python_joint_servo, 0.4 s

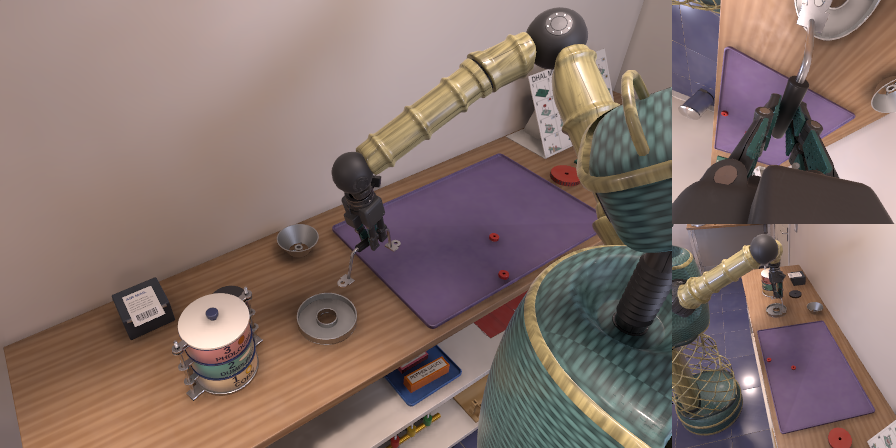R joints 129 25 51 115 -70 -77 -21, 635 -97 235, 1 -30 -95, 100 6 -1, 19. Torso joints 729. Base. Camera -46 583 1087, 59 -49 -65, -65 -76 -3
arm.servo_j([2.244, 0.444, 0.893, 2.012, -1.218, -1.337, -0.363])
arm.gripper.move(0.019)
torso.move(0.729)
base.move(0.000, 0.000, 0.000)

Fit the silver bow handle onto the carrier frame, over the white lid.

arm.servo_j([2.209, 0.285, 0.979, 1.851, -1.133, -1.378, -0.376])
arm.gripper.move(0.000)
